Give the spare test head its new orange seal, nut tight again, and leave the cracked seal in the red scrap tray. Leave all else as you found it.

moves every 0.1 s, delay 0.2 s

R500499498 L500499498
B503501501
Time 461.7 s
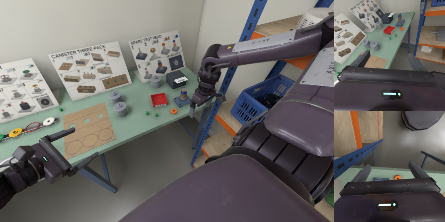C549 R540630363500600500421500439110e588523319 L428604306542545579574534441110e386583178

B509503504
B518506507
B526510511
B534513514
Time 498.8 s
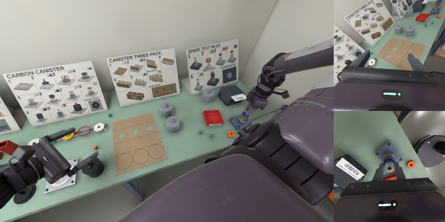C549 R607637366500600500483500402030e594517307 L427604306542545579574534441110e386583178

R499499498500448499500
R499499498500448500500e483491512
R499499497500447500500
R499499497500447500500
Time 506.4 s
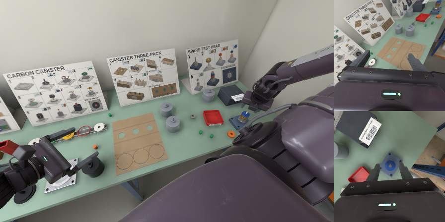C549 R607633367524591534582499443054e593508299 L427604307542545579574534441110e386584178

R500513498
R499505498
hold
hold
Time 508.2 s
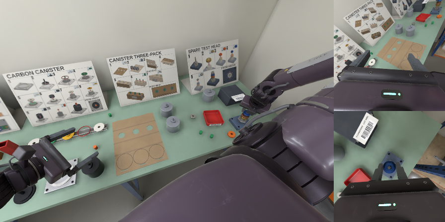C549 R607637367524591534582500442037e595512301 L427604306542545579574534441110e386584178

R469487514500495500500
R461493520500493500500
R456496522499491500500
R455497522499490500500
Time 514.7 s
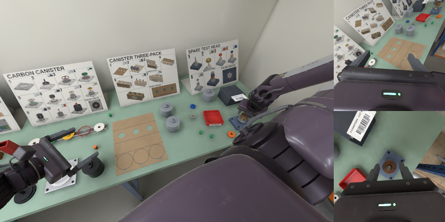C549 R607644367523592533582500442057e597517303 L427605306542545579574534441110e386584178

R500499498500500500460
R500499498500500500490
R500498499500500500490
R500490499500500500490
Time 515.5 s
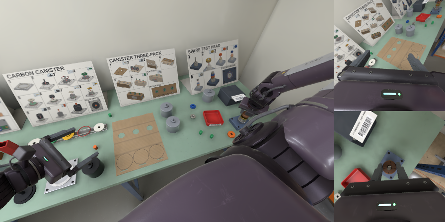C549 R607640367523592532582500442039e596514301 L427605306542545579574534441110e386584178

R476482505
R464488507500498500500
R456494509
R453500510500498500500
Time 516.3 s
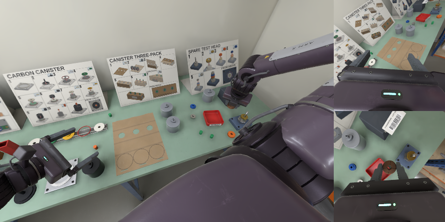C549 R582630373522592533584500446039e594513304 L427605306542545579574534441110e386584178

R483536503501498500500
R492532501
R497524499
R499512498
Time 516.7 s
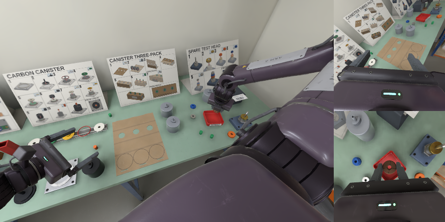C549 R569644376521592534586500449039e595529314 L428605306542545579574534441110e386584178

hold
hold
hold
R500499499
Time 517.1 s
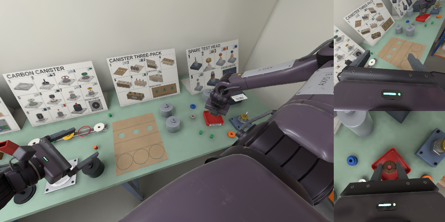C549 R568651376520592535586500450039e596535316 L428604306542545579574534441110e386584178

R500502498
R501509496
R501515495
R500517496
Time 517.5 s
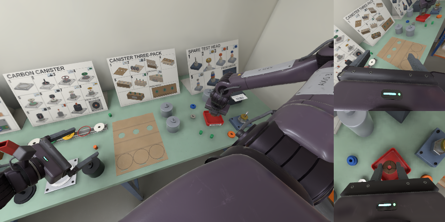C549 R568651376520592535586500450039e596536316 L428605306542545579574534441110e386584178

R500514498
R500510499
R500506499
R500502498
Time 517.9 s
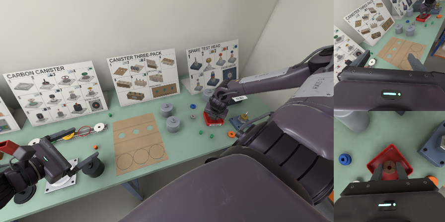C549 R569659375520592534586500450039e596541317 L428605306542545579574534441110e386584178

hold
hold
R500500498500499500513
hold
hold
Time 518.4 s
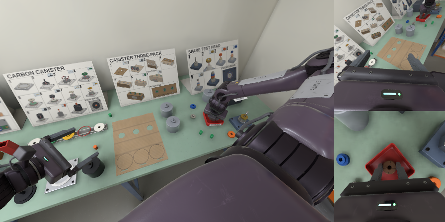C549 R569660375520591535586500450039e596543318 L428605306542545579574534441110e386584178

hold
hold
hold
R500494499
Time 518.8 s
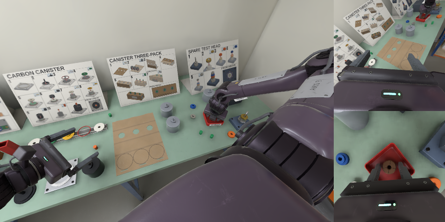C549 R568661375520592535587500450052e596542317 L428605306542545579574534441110e386584178

R500483498
R504475493500501500500
R512477480499501501500
R521483468498501501500
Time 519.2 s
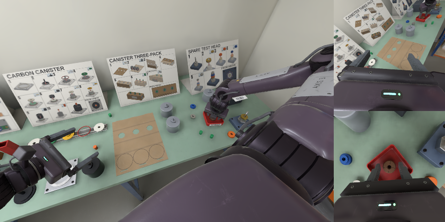C549 R569656374520591535587500450052e596539317 L428605306542545579574534441110e386584178

R527491460498502501500
R529498457499502501500
R528502458499502501500
R524505465
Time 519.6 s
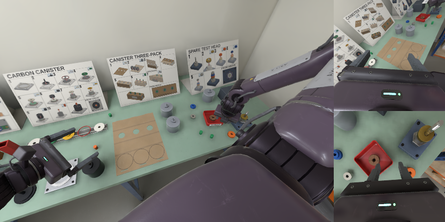C549 R579650360520593532585500448052e594522312 L428605306542545579574534441110e386584178

R516509476499501501500
R509508486
R503504494
hold
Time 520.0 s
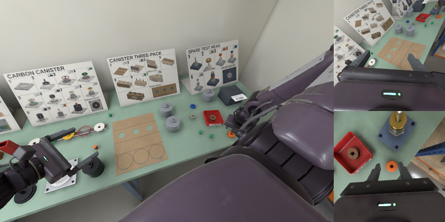C549 R587653348519593531584501446052e592515310 L427605306542545579574534441110e386584178

R500499499
hold
hold
R501508499
R501517500
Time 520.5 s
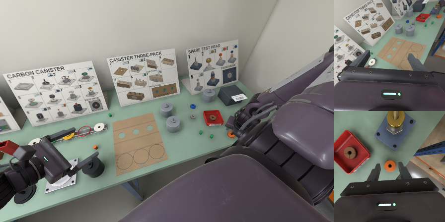C549 R588654347519593531584500446052e592516310 L427605306542545579574534441110e386584178

R501517499
R500513499
hold
R500501499
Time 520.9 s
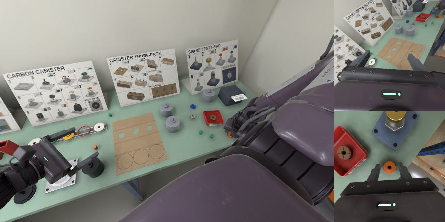C549 R588660347519593531584500446052e593521312 L427605306542545579574534441110e386584178

hold
hold
R500499498500500500481
hold
hold
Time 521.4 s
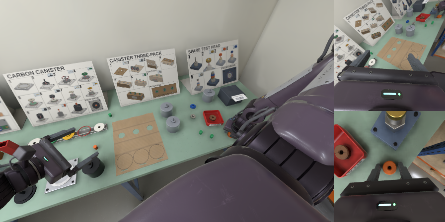C549 R588662347519593531584500446052e594523313 L427605306542545579574534441110e386584178

hold
hold
hold
R500497499
R500487499
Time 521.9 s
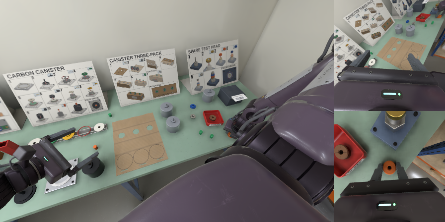C549 R588662347519593531584500446038e594523313 L427605306542545579574534441110e386584178

R500475500
R501463500
R503455501500501500500
R507451506500502500500
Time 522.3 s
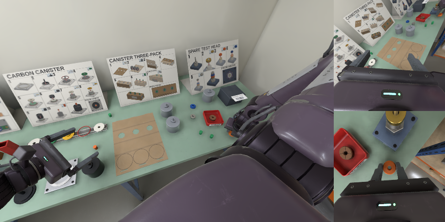C549 R588656347519593531584500446037e592518311 L427605306542545579574534441110e386584178

R512453511
R521464520500502500500
R529476528
R532490532500501500500
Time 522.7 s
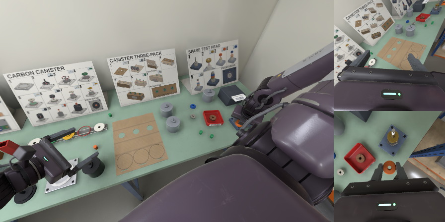C549 R591636350520593530583500445037e586501301 L428605306542545579574534441110e386584178

R530500531500501500500
R521507521
R513509511
R506505503
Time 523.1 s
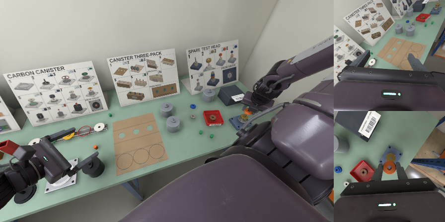C549 R604630364520593529582500443037e586502301 L427605306542545579574534441110e386584178

R501500499
R499499498
hold
hold
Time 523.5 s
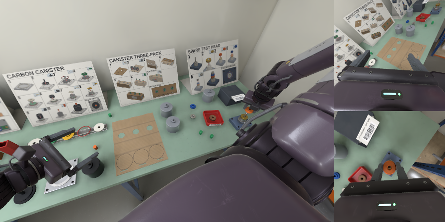C549 R608633367520593530582500443037e588505303 L427605306542545579574534441110e386584178

hold
hold
R499500498
R499502498
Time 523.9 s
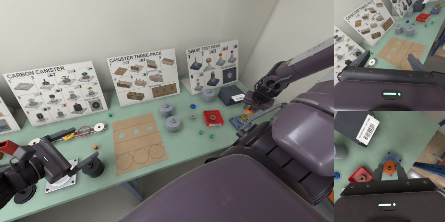C549 R608633367520593530582500443037e588505304 L427605306542545579574534441110e386584178

R500504499
R500505499
R500504499
R500504498
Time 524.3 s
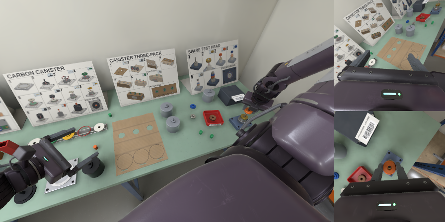C549 R607635367520593530582500443037e588506304 L427605306542545579574534441110e386584178

R500504498
R500504499
R500504499
R500505499
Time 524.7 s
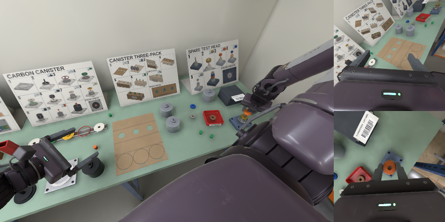C549 R607637367520593530582500443038e589508305 L427605306542545579574534441110e386584178

R500505498
R500505498
R500504498
R499504499
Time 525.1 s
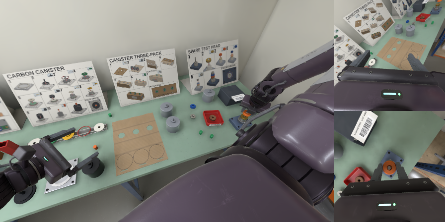C549 R608640367520593530582500443039e590510306 L427605306542545579574534441110e386584178

R500504499
R500504499
R500505498
R500505498
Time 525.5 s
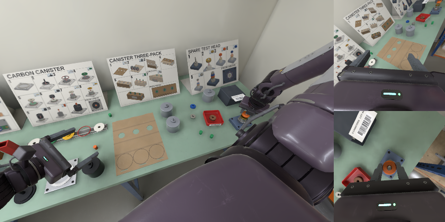C549 R608642367520593530582500443039e590512308 L427605306542545579574534441110e386584178

R500504499
R499504499
R499503498
hold
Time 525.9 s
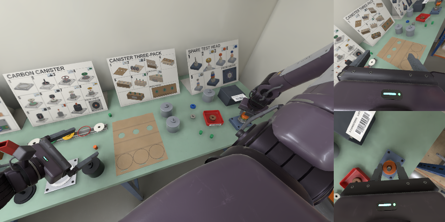C549 R607645367520593530582500443039e591513309 L427605306542545579574534441110e386584178

R500501498
hold
R500499499
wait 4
R500499499500500500515
hold
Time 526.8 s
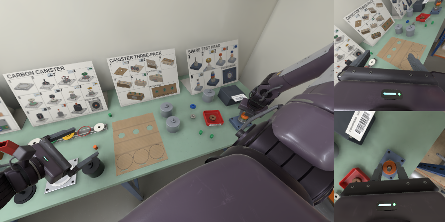C549 R608645367521593530582500443039e591514309 L427604306542545579574534441110e386584178

hold
hold
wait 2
R500493498
R499483498
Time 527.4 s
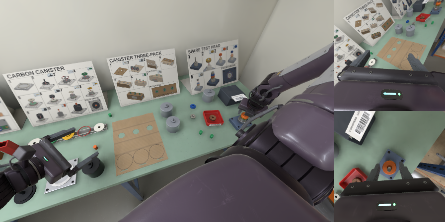C549 R608645367520593529582500443054e591514309 L427605306542545579574534441110e386584178

R498475498
R496470500500499500500
R486474506500497500500
R470483514500494500500
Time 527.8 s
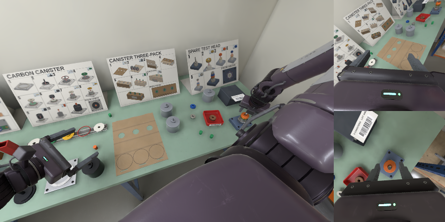C549 R607639367521593530582500443054e589509306 L427605306542545579574534441110e386584178

R458491520500492500500
R454495523501491500500
R453497523501490500500
R452498523501488500500
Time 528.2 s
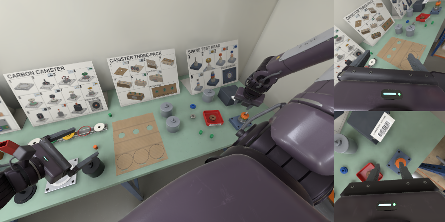C549 R595631373518593531587500450054e587505306 L427605307542545579574534441110e386584178

R452499522501487500500e493511519
R453500522502488500500e492512520
R453503522502488500500e492517522
R453508523502488500500e491521524
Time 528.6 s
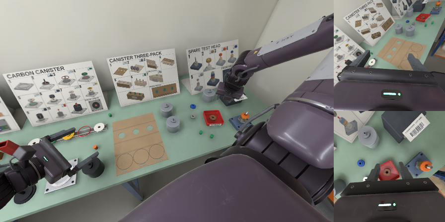C549 R574630384512593535594501466054e585509312 L428604306542545579574534441110e386584178

R455515522502488500500e488524527
R459522519502489500500e484526528
R466529515502490500500
R475536510502492500500
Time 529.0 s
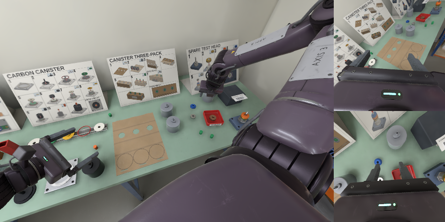C549 R554634395506592539599501484054e581518323 L428604306542545579574534441110e386584178

R485534506502494500500
R494527502502496500500
R498516499
R500505498501499500500
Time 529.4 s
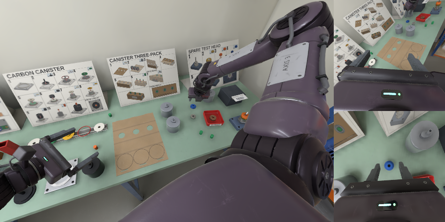C549 R542649400502591541600500496054e573529332 L428605306542545579574534441110e387583177

R500500498500499500500
hold
hold
hold
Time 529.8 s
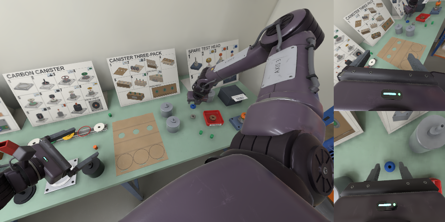C549 R542654400501591542600500498054e571532334 L428604306542545579574534441110e386583178

R500507498
R500515498
R500516498
R500512499
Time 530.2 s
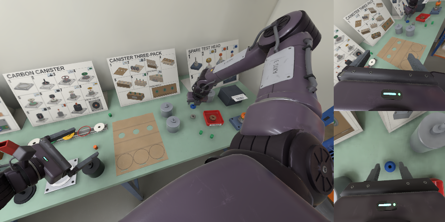C549 R542657400501591542600500498054e571532335 L428604306542545579574534441110e387583178

R500506499
hold
hold
hold
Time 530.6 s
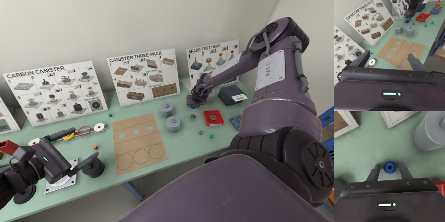C549 R542661400501591542600500498054e568536337 L428604306542545579574534441110e387583177

R500499498
R500499498500500500460
R500499499500500500460
R500499499500500500460
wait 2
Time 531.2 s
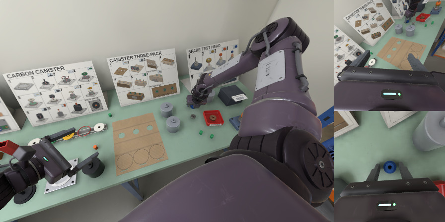C549 R542661400501591542600500498054e568536337 L428604306542545579574534441110e387583178

R500498499501500500460
hold
R500499498500500500500
R501493498
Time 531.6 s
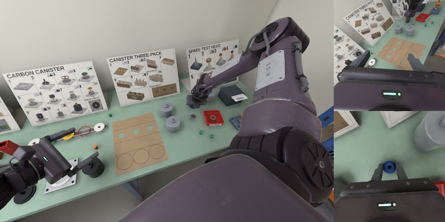C549 R541661400501590543600500498037e568536337 L428604306542545579574534441110e387583178

R501483499500501500500
R502471498500503500500
R505461496500504500500
R512457493499506500500e515477484
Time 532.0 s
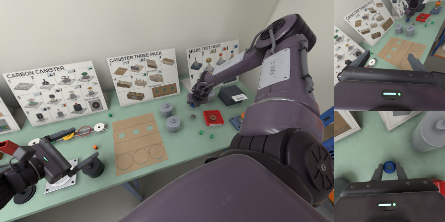C549 R542657400501591542600500497037e570534335 L428604306542545579574534441110e387583177

R520458489499508500500
R527462485499510500500
R535469481499511499500
R541477479499511499500e511477477
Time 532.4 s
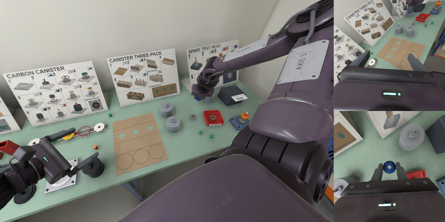C549 R548639397505591541599501487037e579524327 L428605306542545579574534441110e387583178

R543484478499511500500e507477478
R545490477500512499500e507481479
R545494476500512499500e505484481
R545497476500511500500e503486483
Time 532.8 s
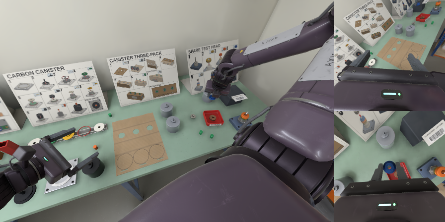C549 R566630388512591539595501470037e585514316 L428605306542545579574534441110e386584178

R545499476500511500500
R545500476501511499500
R545500476501510499500
R542501477500508499500
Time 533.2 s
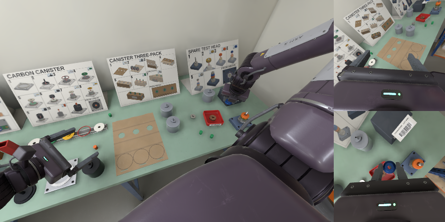C549 R586629378519591536589500454037e587508308 L428604306542545579574534441110e386584178

R538503479500506499500
R530505483501505500500
R520506489501503500500
R511505493
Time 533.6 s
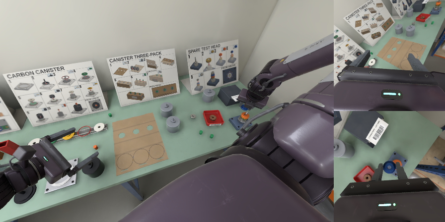C549 R603631369524591535583500444037e588505303 L427604306542545579574534441110e386584178

R504502497500501500500
hold
hold
R499499498
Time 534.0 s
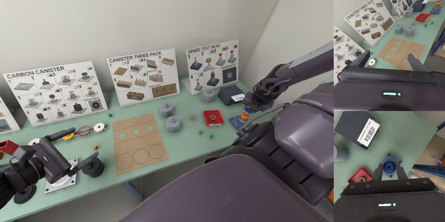C549 R608633367524591534581500442037e589506302 L427605306542545579574534441110e386584178

hold
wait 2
R499501498
R499502498
R500503498
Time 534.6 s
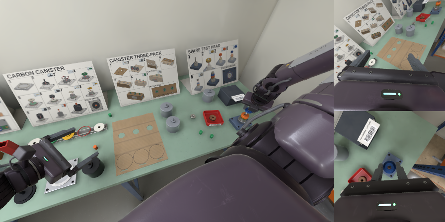C549 R607633367524591534581500442037e589506302 L427605306542545579574534441110e386584178

R500504498
R500505498
R500505499
R500505499
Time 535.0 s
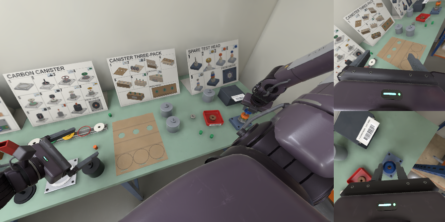C549 R607635367524591534581500442037e590507303 L427605306542545579574534441110e386584178

R500504498
R500504498
R500504499
R500504499
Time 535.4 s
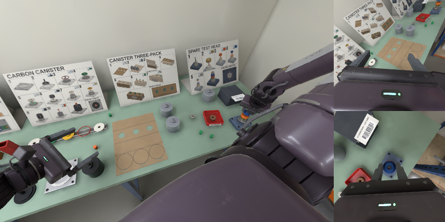C549 R607637367524591534581500442037e591509304 L427605306542545579574534441110e386584178

R500504499
R500504498
R500504498
R499503498
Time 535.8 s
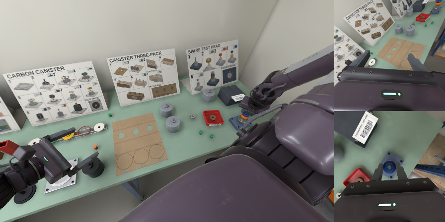C549 R607640367524591534581500442037e591511305 L427605306542545579574534441110e386584178

hold
hold
R500500498500500500512
hold
